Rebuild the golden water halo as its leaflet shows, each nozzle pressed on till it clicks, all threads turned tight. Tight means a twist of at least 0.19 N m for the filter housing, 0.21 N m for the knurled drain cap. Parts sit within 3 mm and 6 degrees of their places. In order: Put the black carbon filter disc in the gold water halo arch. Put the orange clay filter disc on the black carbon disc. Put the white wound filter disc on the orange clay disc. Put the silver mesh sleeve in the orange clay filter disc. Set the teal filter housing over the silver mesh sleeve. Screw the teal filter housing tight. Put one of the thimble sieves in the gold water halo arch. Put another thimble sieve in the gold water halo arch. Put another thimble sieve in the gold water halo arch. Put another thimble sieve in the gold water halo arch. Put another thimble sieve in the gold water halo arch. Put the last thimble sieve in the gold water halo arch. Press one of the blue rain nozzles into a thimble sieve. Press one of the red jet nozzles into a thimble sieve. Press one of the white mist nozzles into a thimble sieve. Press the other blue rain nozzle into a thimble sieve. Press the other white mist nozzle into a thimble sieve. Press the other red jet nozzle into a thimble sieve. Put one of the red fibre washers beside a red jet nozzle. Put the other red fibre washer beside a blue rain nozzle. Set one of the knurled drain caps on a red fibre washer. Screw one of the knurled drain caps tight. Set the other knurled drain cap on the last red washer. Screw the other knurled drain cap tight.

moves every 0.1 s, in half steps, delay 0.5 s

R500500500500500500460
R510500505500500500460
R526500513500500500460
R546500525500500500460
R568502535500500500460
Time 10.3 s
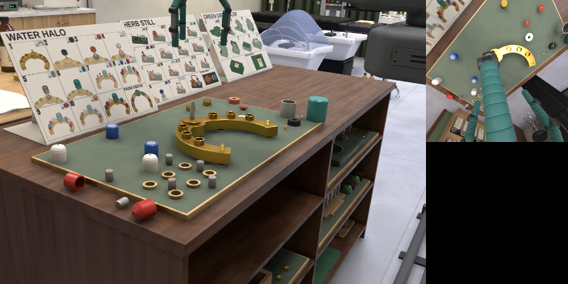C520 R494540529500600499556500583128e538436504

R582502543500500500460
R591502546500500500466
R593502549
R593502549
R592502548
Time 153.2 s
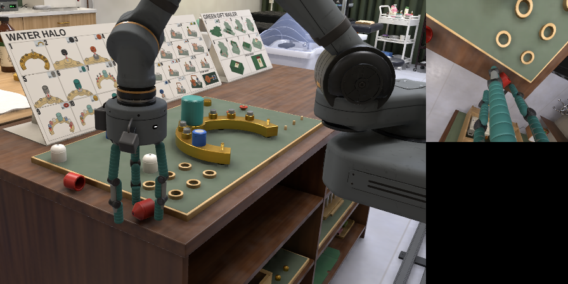C520 R475600430500600499572500569064e513480429

hold
hold
R500480500
R503460506499500501500
R513452529494502508500
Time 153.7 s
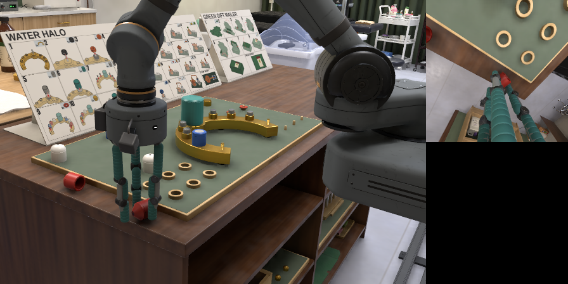C520 R475600430500600499572500569039e513480430

R527456557490506515500
R537462580484510521500e569458559
R541468590481510524500
R544472593482508525500
R544474596484508524500
R543474595482510525500e550490565
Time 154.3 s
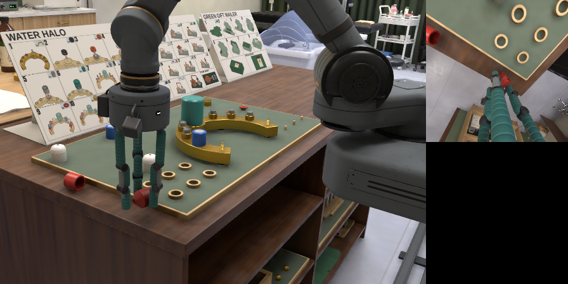C520 R476593432498600497573504569039e518476432

R543472592482510525500e541500561
R543472592482508525500e535508566
R543472595482508525500e533514576
R544474596484508524500
R544474593484508524500
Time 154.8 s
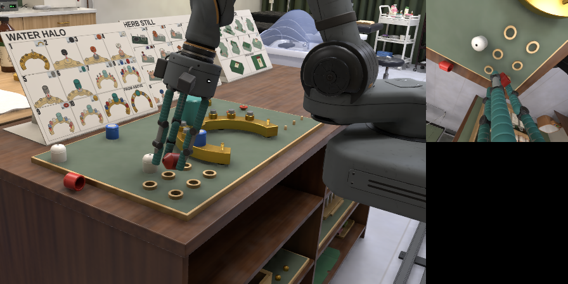C520 R487584457474595483575531559039e537466450

R544472593481508524500
R545474595479508525500
R544488593482508525500
R540508586484506524500
R528548559488504517500
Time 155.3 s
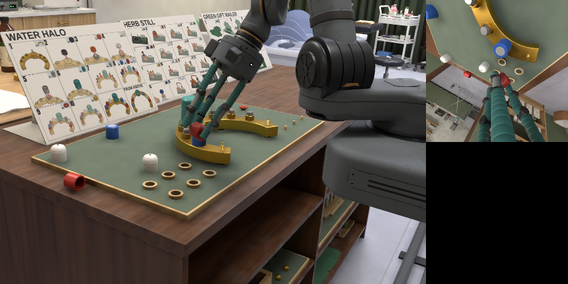C520 R498576480451583472569556545039e548468470

R513582529494504508500
R503586509
R500570500
R501546499501500499500
R501526499
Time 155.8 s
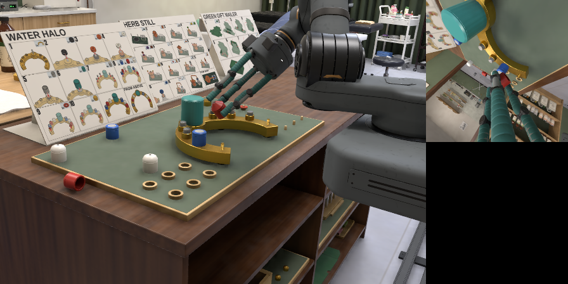C520 R511571508429561465555579527039e561477501

hold
R499502499
hold
hold
R496506498
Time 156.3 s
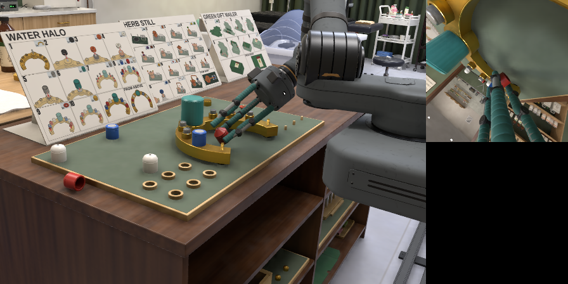C520 R512590512426556464551583523039e565493517

R490510498
R494510500
R503508503
R507508504500498500500
R507508504
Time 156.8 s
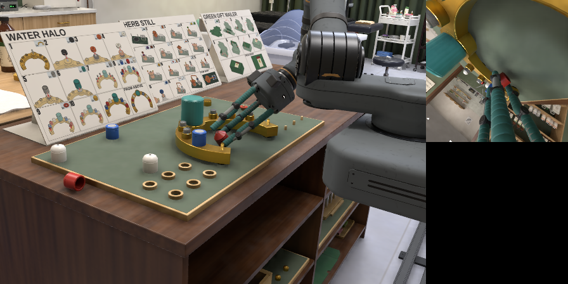C520 R512591512426557464552582524039e565493517

R506508503500500500500
R504508502500502500507
R504508502
R504506502500500500513
hold
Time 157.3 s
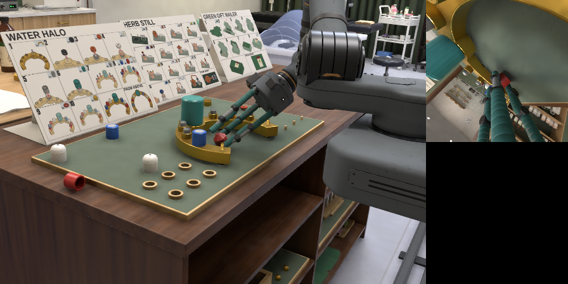C520 R512593512426557464551582524039e565495519

hold
hold
R500500500500500497500
R500500500503500494500
R500498500506498489500
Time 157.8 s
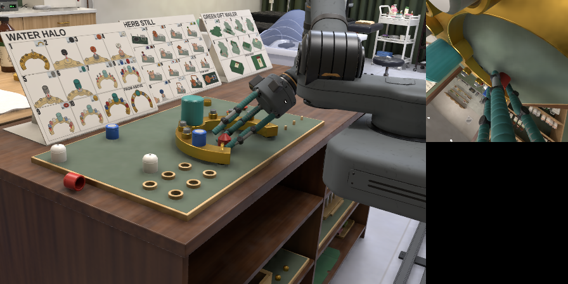C520 R514594513426556464551583523042e567496520

R500498500509500480500
R497500500512500475500
R499500499513500474500
R499500499514498471500
R500500500514498468500
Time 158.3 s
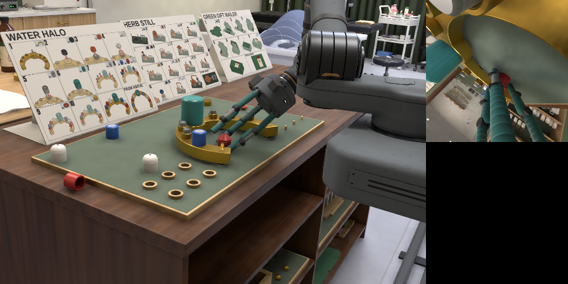C520 R514594513427558465553581524052e566495519

R500500500516500468500
R500500500516500468500
R500500500515500469500
R499502501515500469500
R499502501515500469500
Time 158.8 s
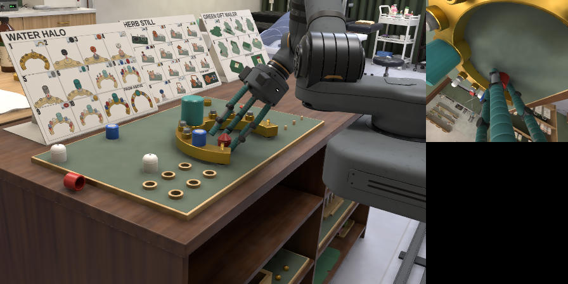C520 R514594513442577471569564532052e557485507

R500500500514500468500
R500500500514500468500
R499502501515500472500
R499502501513500476500
R501502501509500483500
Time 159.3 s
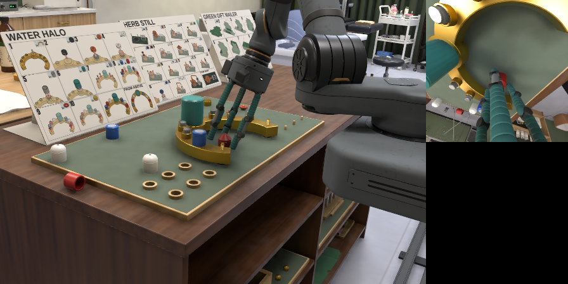C520 R514594513468593484584536540052e546477492

R501500501506500489500
hold
hold
hold
hold
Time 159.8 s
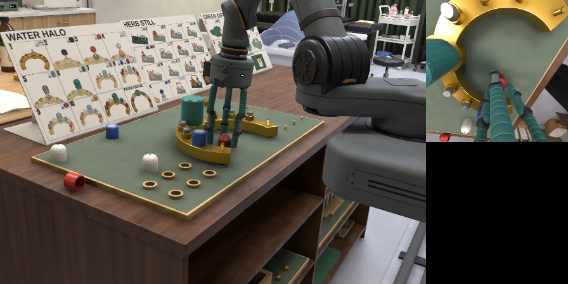C520 R513595513492600495590509543052e536475483

R504504499499500499505
R508506500500500500473
hold
R501502501
hold
hold
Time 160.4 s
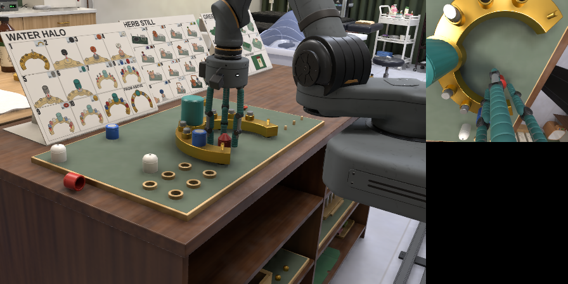C520 R514595513499600499590501543052e534475481

R500500500
hold
hold
R500500500500500500493
R500500500500500500504
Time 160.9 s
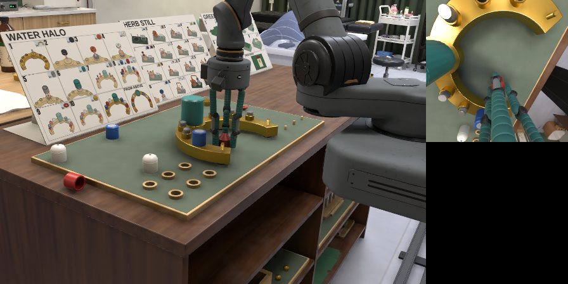C520 R515596513499600499590501543032e535476482

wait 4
R500482500
R499462499
R492442497501494501500
R485432495503488503500
R472448491507478504500
R461470488510470507500
R454482486508468509500
